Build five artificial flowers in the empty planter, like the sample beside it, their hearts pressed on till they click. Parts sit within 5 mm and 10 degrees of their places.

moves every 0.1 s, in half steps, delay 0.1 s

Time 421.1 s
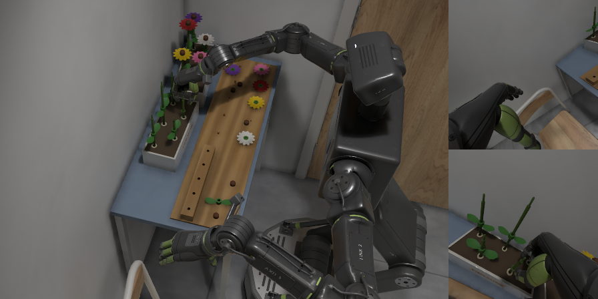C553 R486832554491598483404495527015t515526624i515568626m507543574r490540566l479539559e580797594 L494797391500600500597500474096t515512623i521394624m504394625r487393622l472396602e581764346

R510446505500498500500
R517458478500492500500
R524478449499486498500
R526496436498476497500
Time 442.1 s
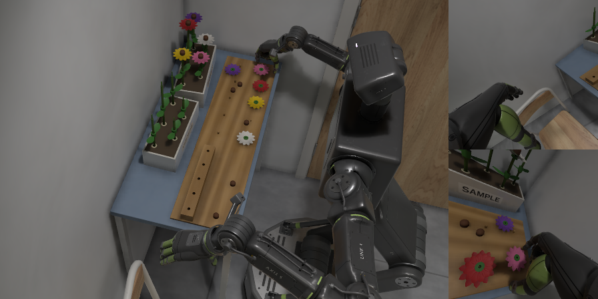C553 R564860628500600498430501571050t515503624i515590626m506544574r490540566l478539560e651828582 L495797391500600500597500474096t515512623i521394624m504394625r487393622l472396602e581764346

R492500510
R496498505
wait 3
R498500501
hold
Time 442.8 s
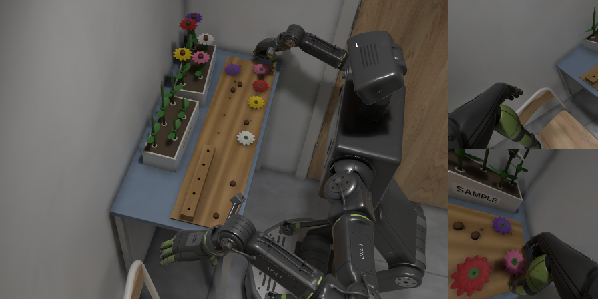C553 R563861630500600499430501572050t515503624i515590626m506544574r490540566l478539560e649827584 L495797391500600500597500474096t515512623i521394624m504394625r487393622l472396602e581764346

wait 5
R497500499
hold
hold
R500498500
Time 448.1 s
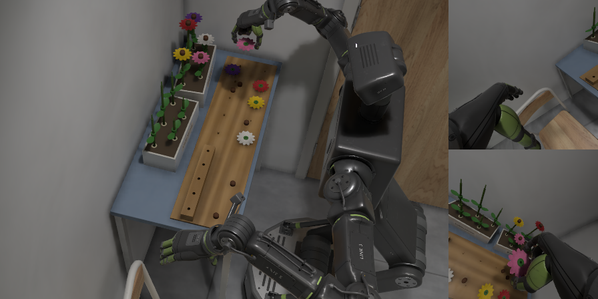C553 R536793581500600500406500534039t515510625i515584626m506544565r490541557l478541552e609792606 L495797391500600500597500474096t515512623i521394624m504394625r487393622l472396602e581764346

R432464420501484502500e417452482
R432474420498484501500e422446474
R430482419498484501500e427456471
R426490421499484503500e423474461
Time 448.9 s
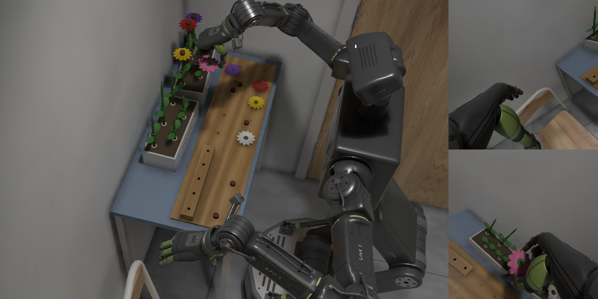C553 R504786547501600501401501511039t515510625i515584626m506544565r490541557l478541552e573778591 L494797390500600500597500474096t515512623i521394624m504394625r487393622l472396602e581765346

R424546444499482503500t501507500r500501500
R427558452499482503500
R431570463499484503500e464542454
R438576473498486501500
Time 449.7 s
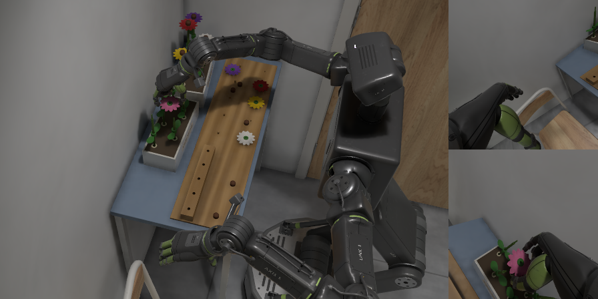C553 R475811529501600501401501488038t515511625i515584626m506544565r490542557l478541552e557789574 L494797391500600500597500474096t515512623i521394624m504394625r487393622l472396602e581764346

R490530504
R495520503500498500500
R498512504501498502500
R499506503
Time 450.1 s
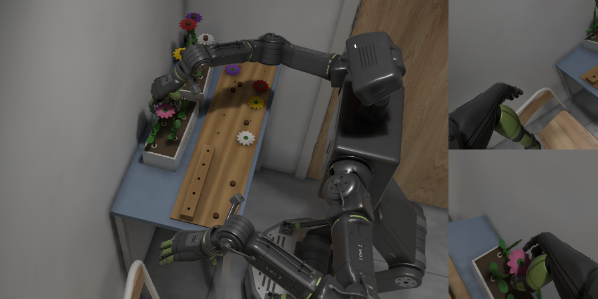C553 R472819530501600501401501484038t515511625i515584626m506544565r490542557l478541552e557793573 L494797391500600500597500474096t515512623i521394624m504394625r487393622l472396602e581764346

R501502502
hold
hold
hold
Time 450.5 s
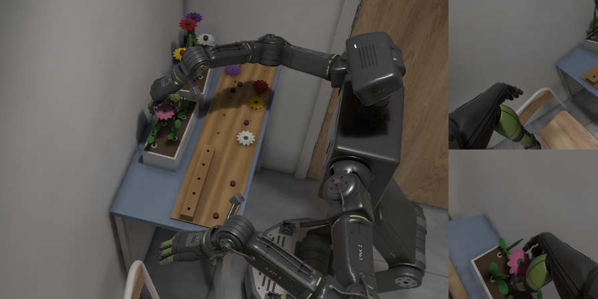C553 R471820530500600501401500484038t515511625i515584626m506544565r490542557l478541552e557793573 L494797391500600500597500474096t515512623i521394624m504394625r487393622l472396602e581764346

hold
hold
hold
R505496504
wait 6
R514502500498500501500
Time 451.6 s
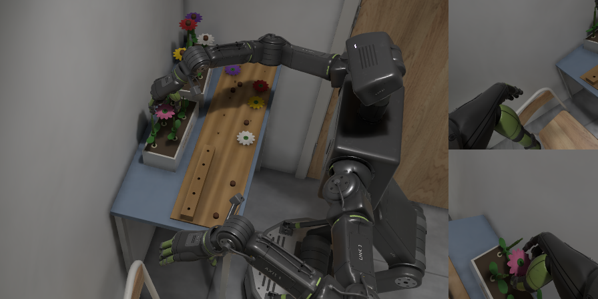C553 R472820530500600501401500484038t515511625i515584626m506544565r490542557l478541552e558793573 L494797391500600500597500474096t515512623i521394624m504394625r487393622l472396602e581764346

R526508500
R534512502497500499500
R533512500496500500500
R523514499
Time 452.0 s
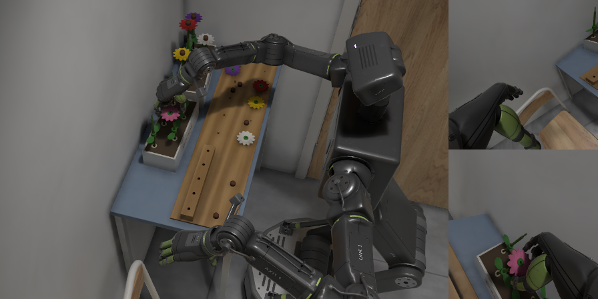C553 R477822530500600499401500484038t515511625i515584626m506544565r490542557l478541552e560796576 L494797391500600500597500474096t515512623i521394624m504394625r487393622l472396602e581764346

R512514500
R506512501
R504508502
R502504503
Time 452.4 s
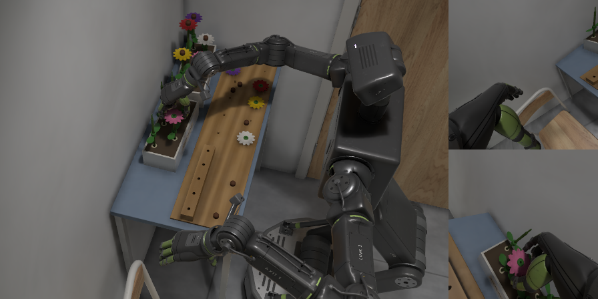C553 R479825530499600498401499484038t515511625i515584626m506544565r490542557l478541552e563798578 L494797390500600500597500474096t515512623i521394624m504394625r487393622l472396602e581764346

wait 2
R503498501
R503500501t499507499
R503508501500498500500
R503516501500496500500
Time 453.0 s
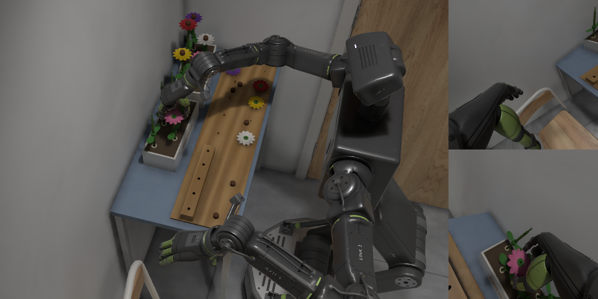C553 R479826530499600498401499484038t515511625i515584626m506544565r490542557l478541552e563799578 L494797391500600500597500474096t515512623i521394624m504394625r487393622l472396602e581764346

R503516501
R501508502t500505500i500495500
R501502502t500502500i500498500
Rt500499500i500501500
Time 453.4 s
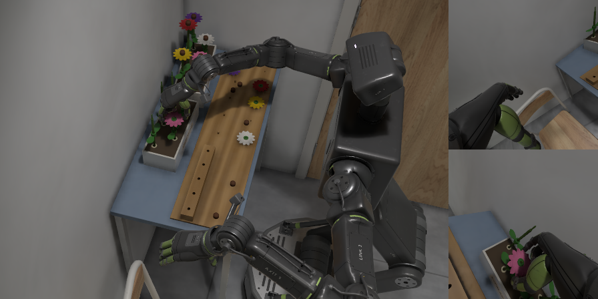C553 R479829530500600498402499482038t515511624i515584626m506544565r490542557l478541552e563800578 L494797391500600500597500474096t515512623i521394624m504394625r487393622l472396602e581764346

Rt500497500i500503500
Rt500495500i500505500
hold
Rt500496500i500502500m500499503r500500502l500499502
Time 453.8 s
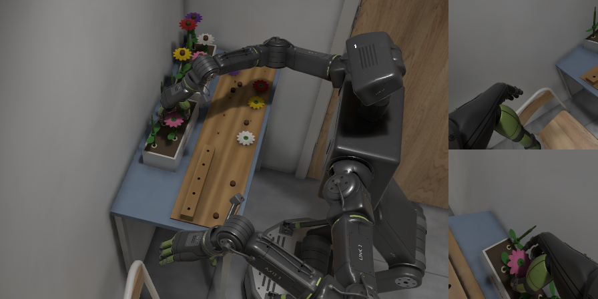C553 R479829530500600498402499482043t514508624i515587626m506544565r490542557l478541552e563800578 L494797391500600500597500474096t515512623i521394624m504394625r487393622l472396602e581764346

Rm500500506r500500504l501498503
Rm500499507r500499504l501497504
Rm500500506l501498503
Rt501500500i500501500m500500504r500500502l501499503
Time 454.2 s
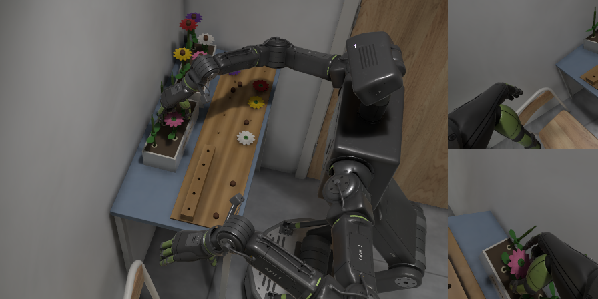C553 R479829530500600498402499482047t514504624i515589626m506543570r490542561l479539555e563800577 L494797391500600500597500474096t515512623i521394624m504394625r487393622l472396602e581764346

Rr500500502l500500502
Rr500500502
R504494502r500500502l500500501
R504480502r500500502l500500501
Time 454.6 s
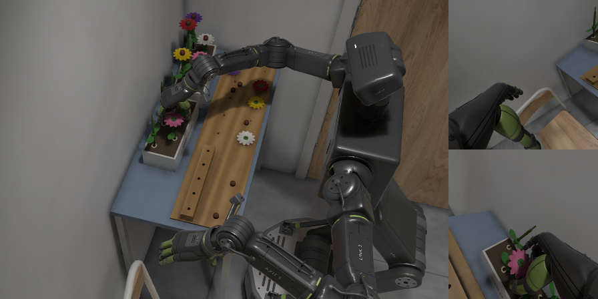C553 R479829530500600498402499482048t515504624i515590626m506543574r490541564l479538558e563800577 L494797391500600500597500474096t515512623i521394624m504394625r487393622l472396602e581764346

R506462501l500500501
R513452494r500499501l500501501
R526458486t500506500i500495500r500499501e500480507
R552486469498498501500t500512500i500489500e511496514
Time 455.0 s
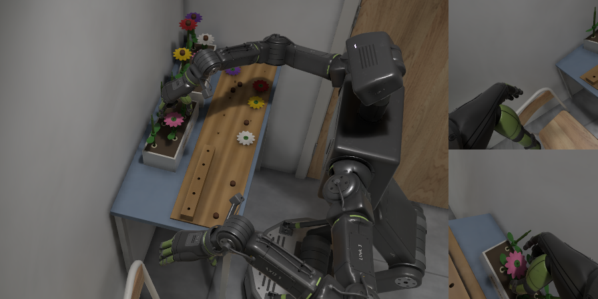C553 R481822529499600498402499482048t515504624i515590626m506543574r490541566l478539559e563798578 L494797391500600500597500474096t515512623i521394624m504394625r487393622l472396602e581764346

R575520457497498499500
R583544452496496498500t500510500i500489500
R580550451494496499500t500509500i500488500
R576554452494496499500t500509500i500495500
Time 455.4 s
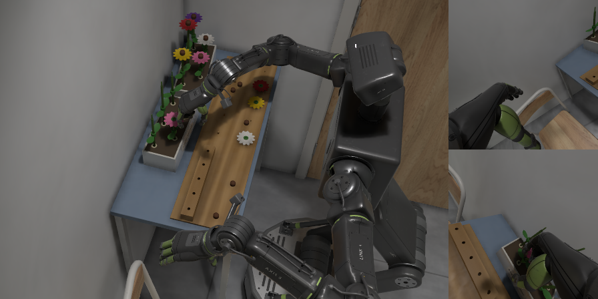C553 R498828518500600496402499480026t515518625i515575626m506543574r490540566l478539559e568803582 L494797391500600500597500474096t515512623i521394624m504394625r487393622l472396602e581764346

R574556453t500502500i500494500
R575560454496498498500t500503500
R574562455494496499500t500502499i500493499
R570562458494496499500t501512498i502487497m500500498r500500498l501500498
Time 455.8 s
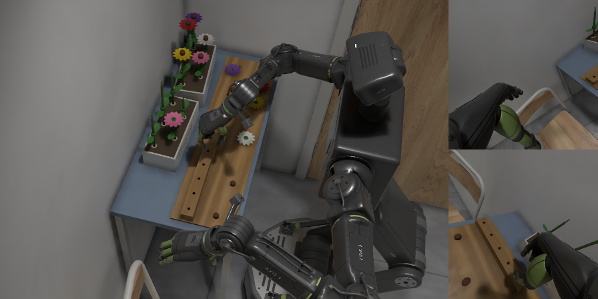C553 R511840509501600493402499478019t515522625i515570626m506543574r490540566l478539559e572810581 L494797390500600500597500474096t515512623i521394624m504394625r487393622l472396602e581764346

R567562460496496498500t500501500i500501500m500500501r500500501l501500500e523540492
R557556463i499504501m500500501r500500501e519534493
R546548471497498499500t499495501r500500501
R535538480497498499500
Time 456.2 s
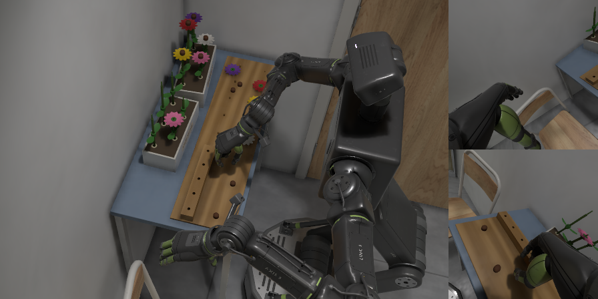C553 R524853500502600491403500476015t515526624i515568626m506543574r490540566l479539559e578819580 L494797391500600500597500474096t515512623i521394624m504394625r487393622l472396602e581764346

R525532487497498499500
R516524492
R511518495
R506510498
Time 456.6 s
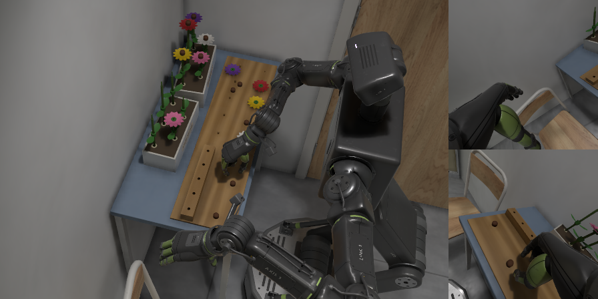C553 R529859497502599490403500475017t515524624i515569626m506543574r490540566l479539559e581824579 L494797391500600500597500474096t515512623i521394624m504394625r487393622l472396602e581764346

R503504501
hold
hold
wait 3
R498514494
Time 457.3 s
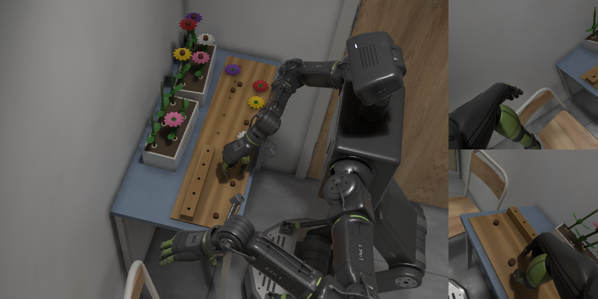C553 R529860497503599490403500475017t515524624i515569626m506543574r490540566l479539559e582824578 L494797391500600500597500474096t515512623i521394624m504394625r487393622l472396602e581764346

R496528486
R496536486
R499534491t500506500i500493500
R501524497
